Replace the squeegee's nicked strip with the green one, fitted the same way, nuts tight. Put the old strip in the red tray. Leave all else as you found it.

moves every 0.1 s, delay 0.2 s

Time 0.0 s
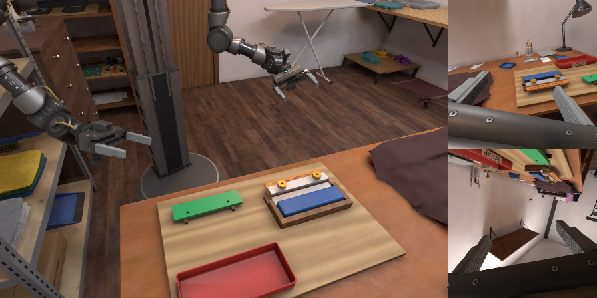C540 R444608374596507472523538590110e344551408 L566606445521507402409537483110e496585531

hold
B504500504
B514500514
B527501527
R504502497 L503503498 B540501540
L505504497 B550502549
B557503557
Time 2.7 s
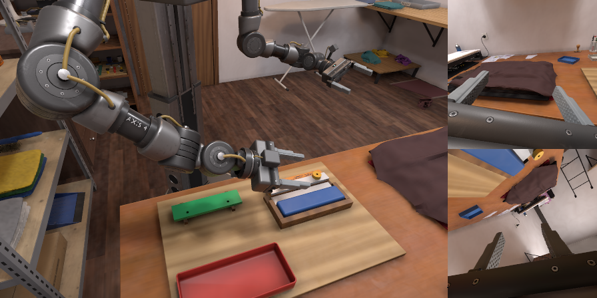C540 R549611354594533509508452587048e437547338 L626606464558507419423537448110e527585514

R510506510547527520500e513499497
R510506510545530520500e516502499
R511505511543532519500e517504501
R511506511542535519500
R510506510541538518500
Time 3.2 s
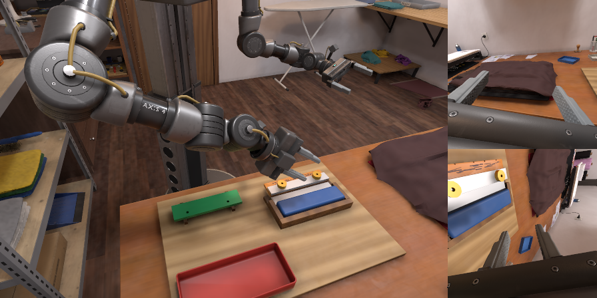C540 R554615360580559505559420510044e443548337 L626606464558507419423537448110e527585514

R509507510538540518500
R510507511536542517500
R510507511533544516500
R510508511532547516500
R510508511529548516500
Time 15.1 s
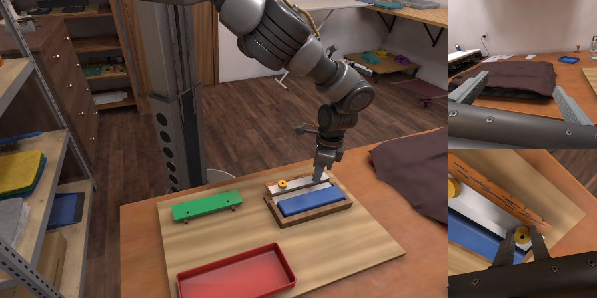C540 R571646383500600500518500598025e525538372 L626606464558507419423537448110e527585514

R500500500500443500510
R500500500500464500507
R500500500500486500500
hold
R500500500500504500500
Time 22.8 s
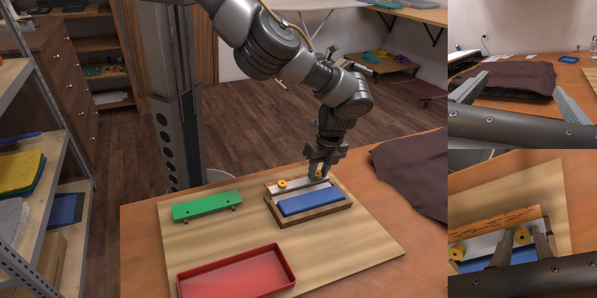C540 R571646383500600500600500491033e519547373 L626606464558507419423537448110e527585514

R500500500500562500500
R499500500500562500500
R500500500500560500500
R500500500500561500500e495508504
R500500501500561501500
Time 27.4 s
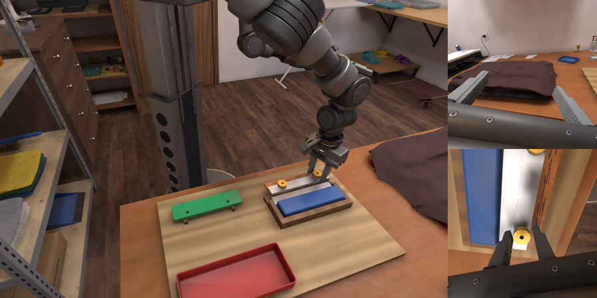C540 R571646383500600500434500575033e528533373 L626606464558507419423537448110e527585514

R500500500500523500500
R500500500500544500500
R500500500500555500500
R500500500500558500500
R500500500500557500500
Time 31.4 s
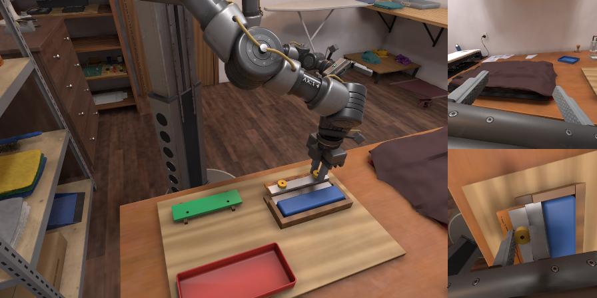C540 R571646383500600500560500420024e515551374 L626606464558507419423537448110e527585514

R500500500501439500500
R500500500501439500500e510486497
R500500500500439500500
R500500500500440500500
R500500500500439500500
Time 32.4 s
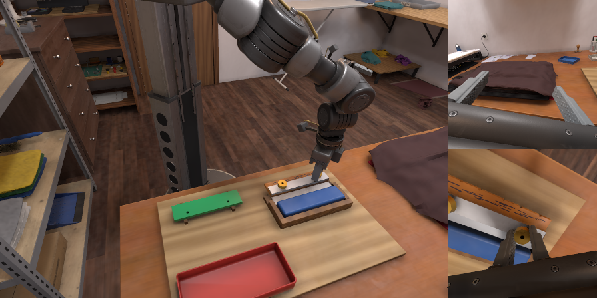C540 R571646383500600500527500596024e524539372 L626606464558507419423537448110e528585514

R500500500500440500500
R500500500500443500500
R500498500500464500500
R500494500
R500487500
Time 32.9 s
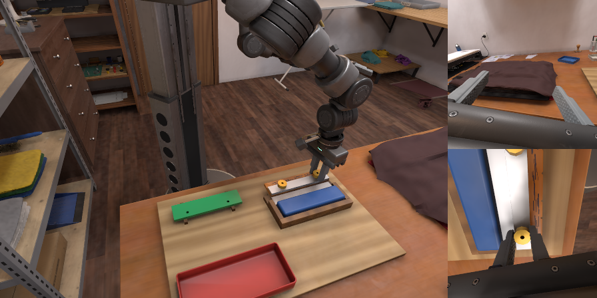C540 R571645383500600500444500583024e528533372 L626606464558507419423537448110e528585514

R500482500
R500486500
hold
R500499500
hold
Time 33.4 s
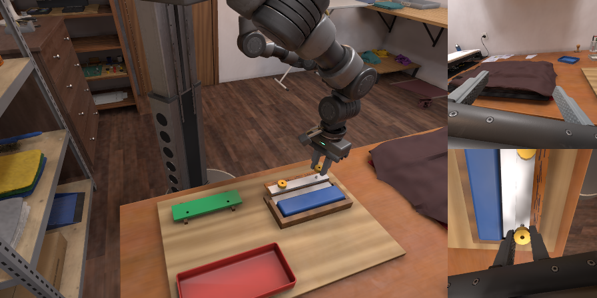C540 R571640383500600500444500583024e528529368 L626606464558507419423537448110e528585514

R497500500500502500500
R482500497500515500500
R465500493500530500500
R449500489501542500500e463507455
R441500488501549500500
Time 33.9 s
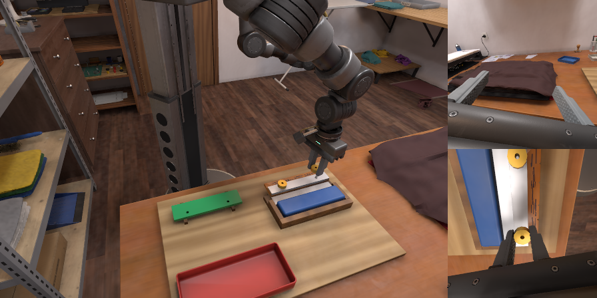C540 R564640382500600499463501593024e522530361 L626606464558507419423536448110e528585514

R437500488500554500500
R439500489500554500500
R440501490500554501500
R446504491500553501500
R460514493500555500500e459516490
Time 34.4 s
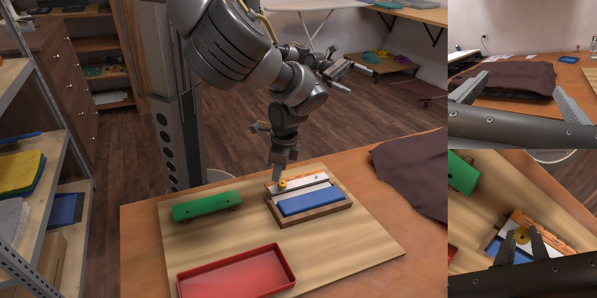C540 R529640376500600500562500579024e495537340 L626606464558507419423537448110e528585514

R475525496500556500500e470521500
R490530498500552500500e481524509
R497529499500545500500e488523513
R500523500500528500500
R500514501500510500500
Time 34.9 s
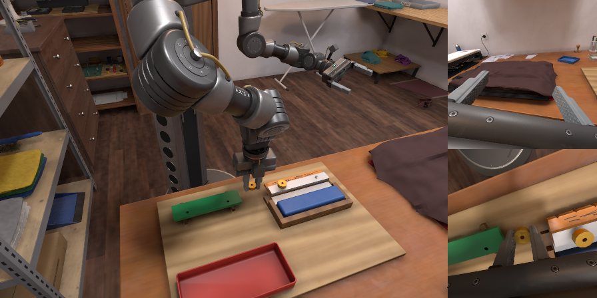C540 R520652374500600500600500505024e480547341 L626606464558507419423537448110e527585514

R500507501
R500504500500500500512
hold
hold
hold
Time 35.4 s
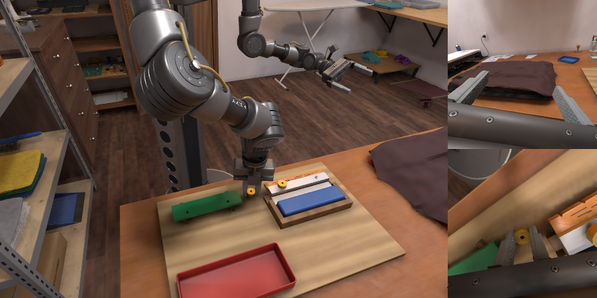C540 R520656374500600500600500496031e480550343 L626606464558507419423537448110e528585514

hold
hold
R500487501500522500500
R501475501500544500500
R502471500500556500500
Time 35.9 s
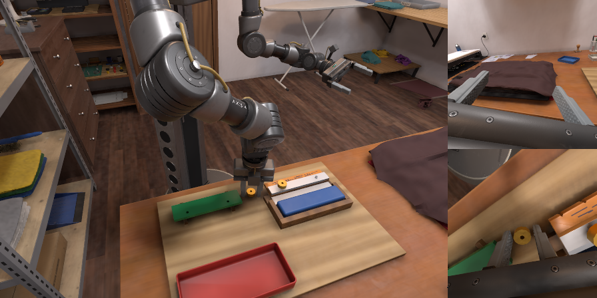C540 R520654374500600500599500485036e479550343 L626606464558507419423537448110e528585514

R505473499500560500500e494500497
R511476500500562500500e501501501
R517481500500560501500e507503506
R523487501500561501500e513505510
R527493500500561501500e522501509
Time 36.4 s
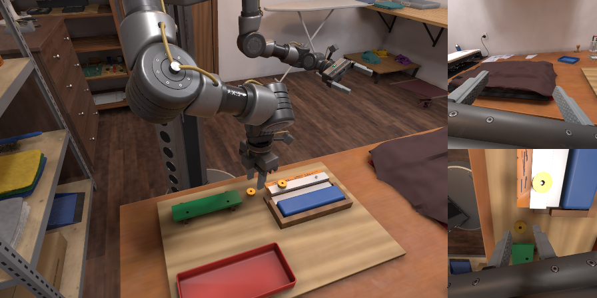C540 R525641374500600500534500406036e476550342 L626606464558507419423537448110e528585514

R533496500500562500500e530496508
R534499500499560500500e529497511
R530501500499560500500e521504515
R521503500500554500500e512508515
R510503500500534500500
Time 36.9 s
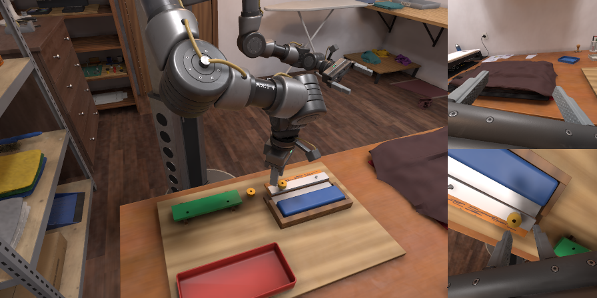C540 R541639374500600500431500427036e489551348 L626606464558507419423537448110e527585514

hold
R500500500
hold
R500501500
R500507500500496500500
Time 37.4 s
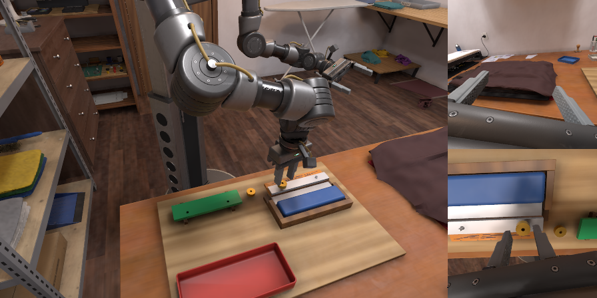C540 R543640374500600500413500451036e490552351 L626606464558507419423537448110e527585514

R499514500500493500500
R499515500500494500500
R499512500
R500507500
R500504500500500499478
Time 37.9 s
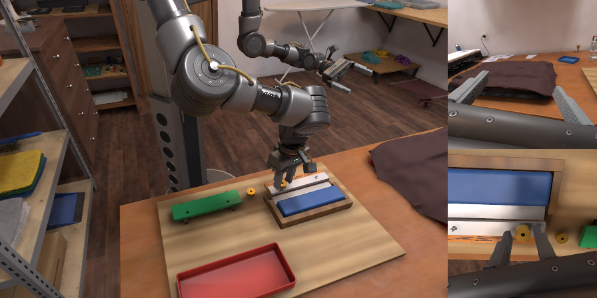C540 R543646374499600500417500445036e491554352 L626606464558507419423537448110e527585514

hold
R499500500500500500500
hold
hold
hold
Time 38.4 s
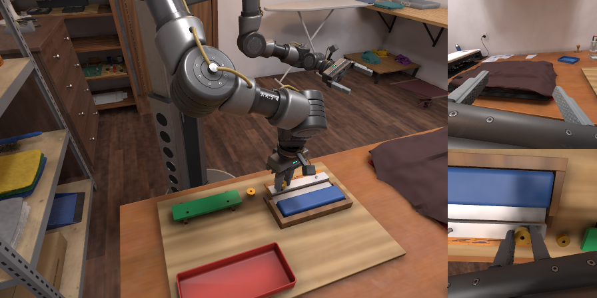C540 R543647374500600500417500445025e490554352 L626606464558507419423537448110e527585514

hold
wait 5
R501499500500475500500
R501499500500450500500
R501499501500439500500
R501499501500438500500e512484492
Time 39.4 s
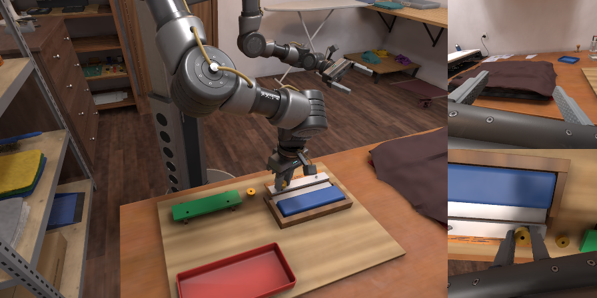C540 R543647374500600500432500427024e492552351 L626606464558507419423537448110e527585514

R500499501500439500500
R500499501500439500500
R500499501500439500500
R500499501501439500500e514483496
R500499501501439500500
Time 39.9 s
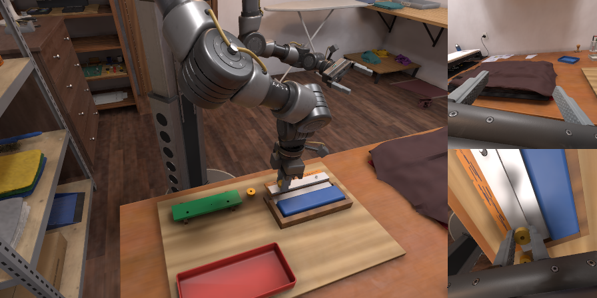C540 R543647374500600500537500407024e498545348 L626606464558507419423537448110e527585514

R500499501500439500500
R500499501500439500500
R500499500500439500500e515483499
R500499500500438500500
R500499500500438500500
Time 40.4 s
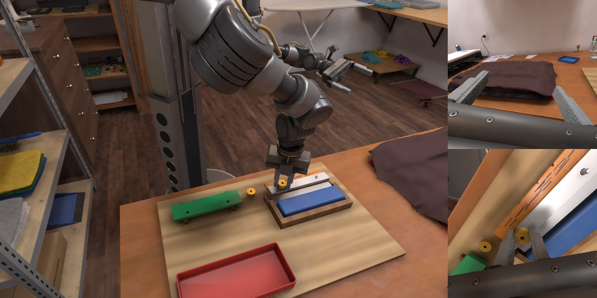C540 R543647374500600500600500503024e505537347 L626606464558507419423537448110e527585514

R500499500500438500500
R500499500500439500500e510489502
R500499500500439500500e504495501
R500499500500438500500e500499500
R500499500500439500500e499500499
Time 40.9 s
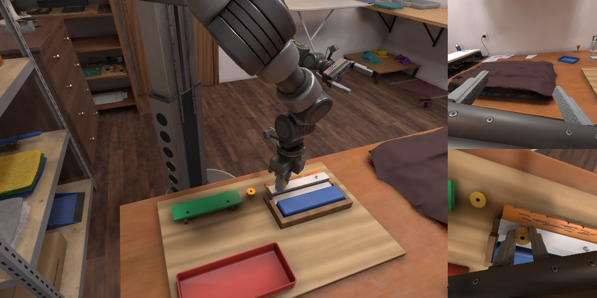C540 R543647374500600500539500592024e511531348 L626606464558507419423537448110e527585514

R500499500500439500500e500499499
R500499500500438500500e500499500
R500499500500438500500e500499500
R501499500500439500500e500499500
R501499500500442500510e500499499
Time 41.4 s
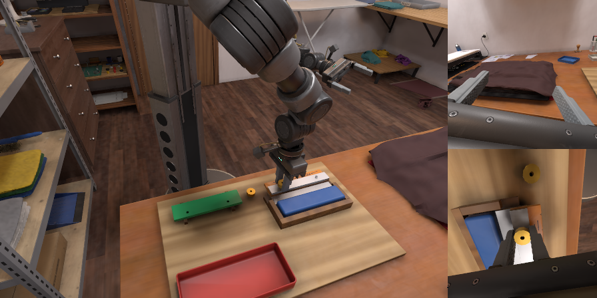C540 R543646374500600500435500576024e511531348 L626606464558507419423537448110e527585514

R500499500500463500509
R500499500500485500500
hold
R500500499500504500500
R499500499500525500500
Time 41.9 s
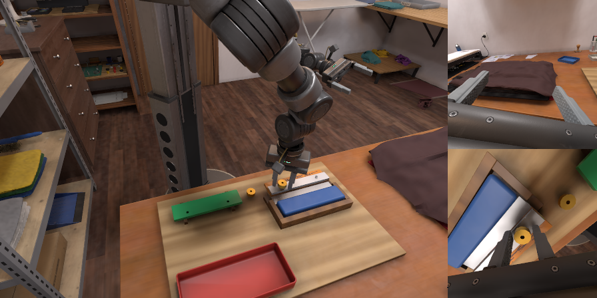C540 R543646374500600500404500530033e511530348 L626606464558507419423537448110e527585514

R499500500500548500500
R500500501500559500500
R500500500500561500500
R500500500500562500500
R500500500500562500500
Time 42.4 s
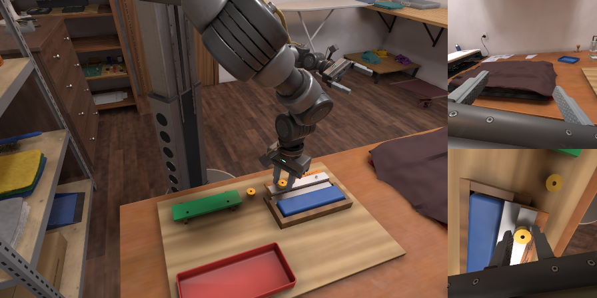C540 R543646374500600500454500589033e505536347 L626606464558507419423537448110e527585514

R500500500500562500500
R500500501500562500500
R500500500500562500500
R500500500500562500500
R500500500500561500500
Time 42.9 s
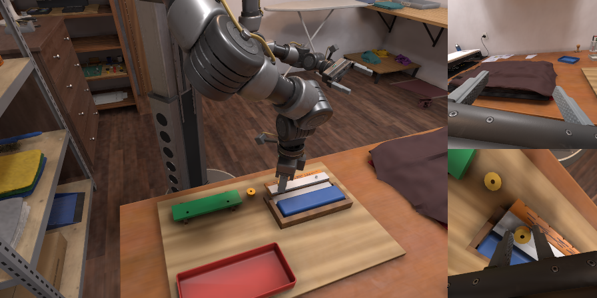C540 R543646374500600500552500586033e497545348 L626606464558507419423537448110e527585514

R500500500500562501500
R500500500500561501500
R500500501500561500500
R500501501499562500500
R500500500499561500500
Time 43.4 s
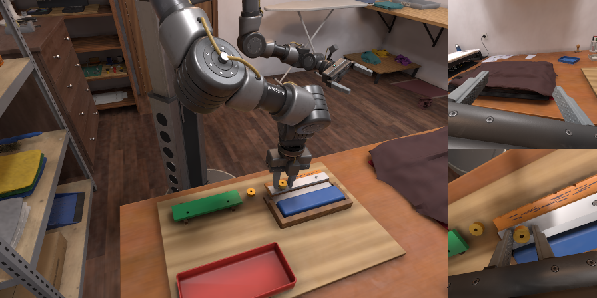C540 R543646374500600501598500479033e491553351 L626606464558507419423537448110e527585514

R500500500500561500500
R500500500500562500500
R500500500500562500500
R500500500500561500500
R500500500500561500500e494510511
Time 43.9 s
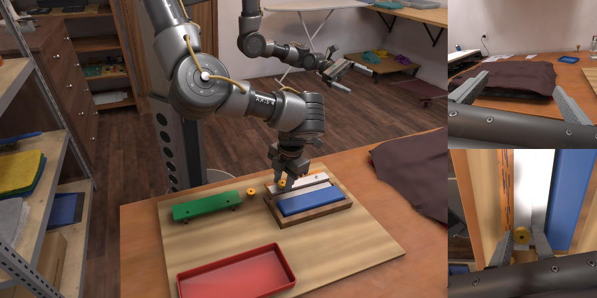C540 R543646374500600500524500403033e486560357 L626606464558507419423537448110e527585514

R500500500500561500500
R500500500500561500500
R499501501500557500481
R500500501500537500500
R500500500500514500500
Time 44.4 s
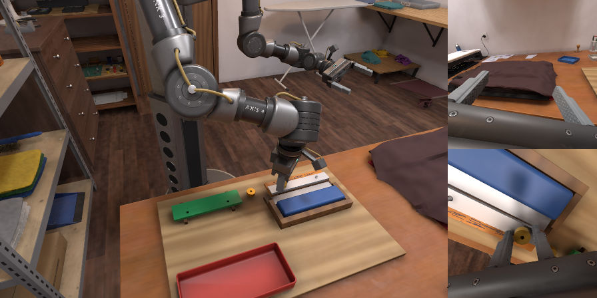C540 R543646374500600501424500435032e483566363 L626606464558507419423537448110e528585514

hold
hold
hold
hold
R501500500500475500500
R501500500500450500500
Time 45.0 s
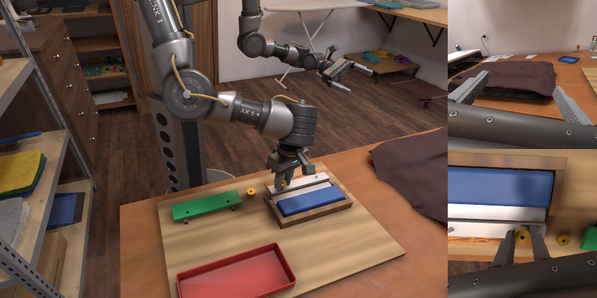C540 R543646374500600500417500445026e482567364 L626606464558507419423537448110e528585514

R501500500500440500500
R500500500500439500500
R500500501500439500500
R500500501500438500500
R500500501500438500500
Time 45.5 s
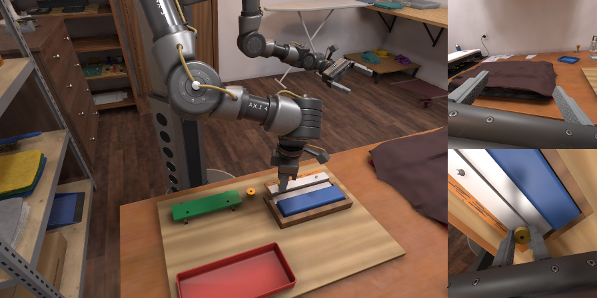C540 R543646374500600500504500400026e486561358 L626606464558507419423537448110e528585514

R500500501500439500500
R500500501500439500500e510485488
R500500501500438500500
R500500501500438500500
R500500500500438500500 L500500500
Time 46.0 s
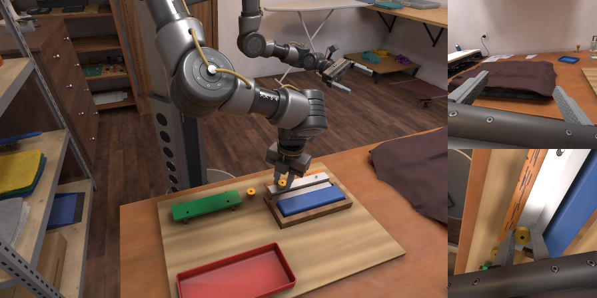C540 R543646374500600500591500460026e491554352 L626606464558507419423537448110e527585514

R500500500501439500500
R500500500501439500500
R500500500500439500500
R500500500500439499500
R500500500500438500500
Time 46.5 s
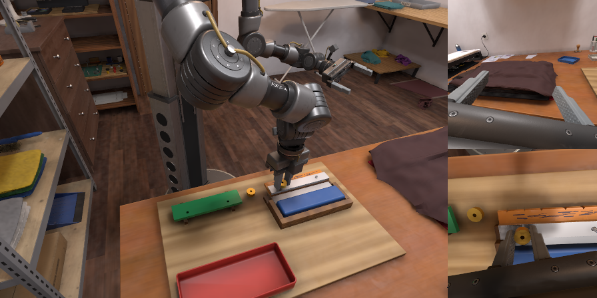C540 R543646374499600500576500565026e496546348 L626606464558507419423537448110e527585514

R500500500500438500500
R500500500501439500500e514482497
R500500500501438500500
R500500500500439500500
R500500500500438500500
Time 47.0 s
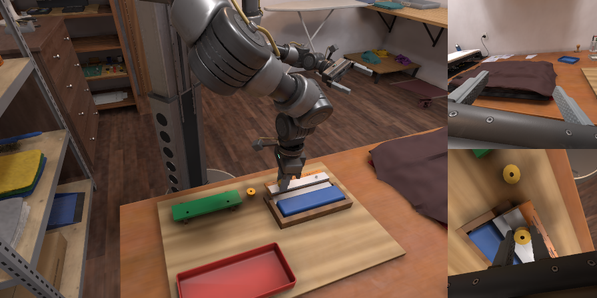C540 R543646374500600500463500593026e503538347 L626606464558507419423537448110e527585514

R500500500500438500500
R500500500500443500510
R500500500500463500507
R500500500500486500500
R500500499500498500500
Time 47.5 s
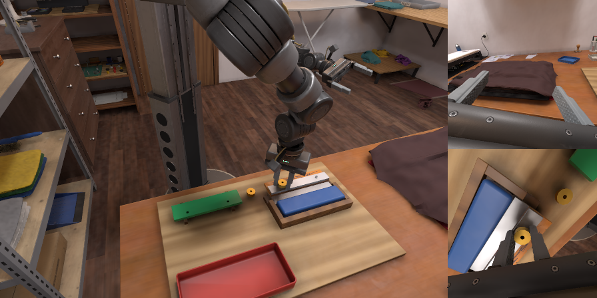C540 R543646374500600500405500530033e510531348 L626606464558507419423537448110e527585514

R500499499500504500500
R500499500500525500500
R500500501500548500500
R500500500500560500500
R500500499500562500500
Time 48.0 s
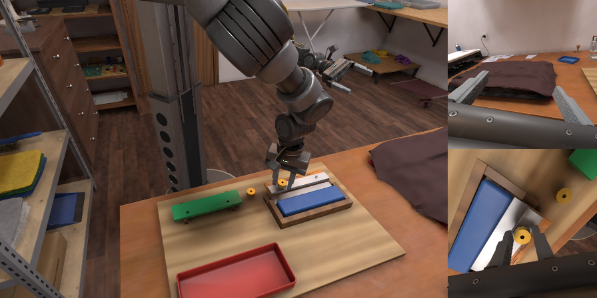C540 R543646374500600500420500560033e508533347 L626606464558507419423537448110e527585514

R500500500500562500500
R500501500500561500500
R501500501500562500500
R501500501499562500500
R500500500499561500500
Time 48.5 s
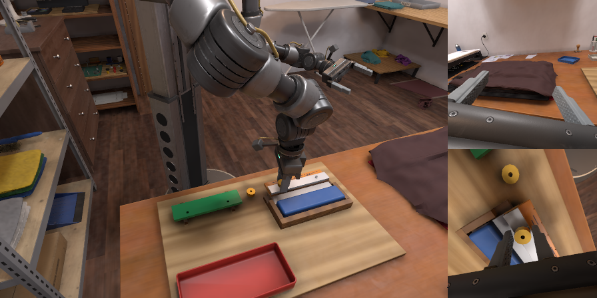C540 R543646374500600501531499595033e500542347 L626606464558507419423537448110e527585514

R499500500500562500500e490512504
R500500500500562500500
R500500500500562500500
R500501501500561500500
R500500500500561500500
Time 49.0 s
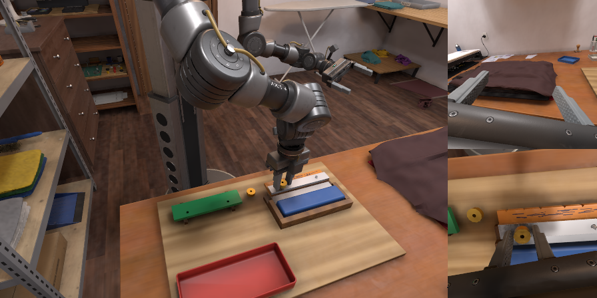C540 R543646374500600500597500524033e494549350 L626606464558507419423537448110e527584514

R500500500500562500500
R500500500500561500500
R500500500500562500500
R500500500500562500500
R500500500500561500500
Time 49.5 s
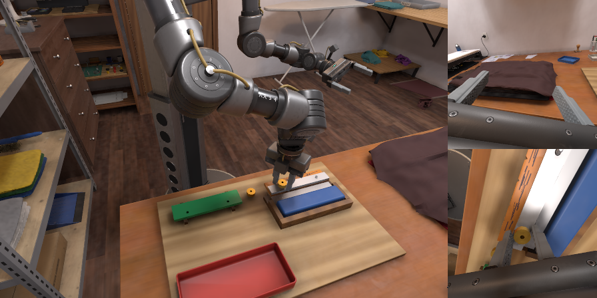C540 R543646374500600500555500416033e488557354 L626606464558507419423537448110e527584514

R500500500500562501500
R500500500500561501500
R500500501500562500500e495511511
R500500500499561500500
R501500500499557500481
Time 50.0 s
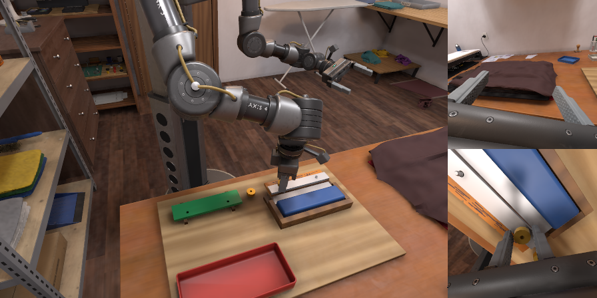C540 R543646374500600500448500415033e484564360 L626606464558507419423537448110e527585514

R500500500500536500500
R500500500500514500500
hold
hold
hold
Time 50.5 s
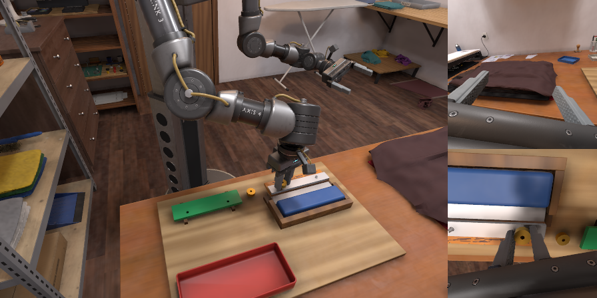C540 R543646374500600500416500445026e483567364 L626606464558507419423537448110e527585514

R500500501500474500500
R500500501500450500500
R500500501500439500500
R500500501501438500500
R500500501501438500500
R500500501500438500500
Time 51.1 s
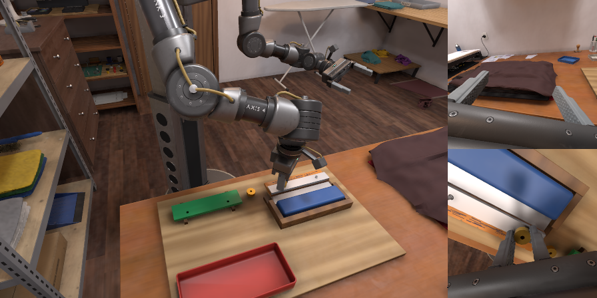C540 R543646374500600500470500405026e485562359 L626606464558507419423537448110e527585514

R500500501500438500500
R500500501501439500500
R500500501500439500500
R499500501500438500500
R499500501500439500500
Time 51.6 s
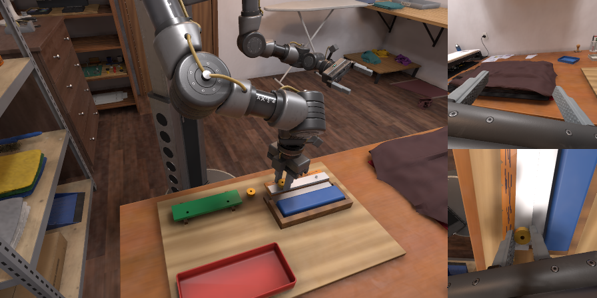C540 R543646375500600500573500432026e490555353 L626606464558507419423537448110e527585514

R499500500500438500500e511484490
R499500500500438500500
R499500500500438500500
R499500500500439500500
R500500500500438500500
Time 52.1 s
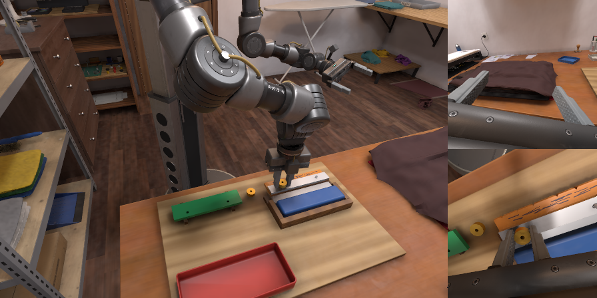C540 R543646375500600500593500536026e495548349 L626606464558507419423537448110e527585514

R500500500500438500500
R500500500500439500500
R500500500500439500500
R500500500500439500500
R500500500500438500500
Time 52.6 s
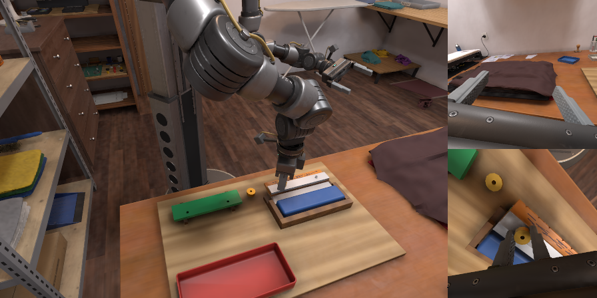C540 R542646375500600500508500600026e501540347 L626606464558507419423537448110e527585514

R500500500500438500500
R500500500501438500500e517482502
R500500500500443500510
R500500500500464500507
R500500500500486500500
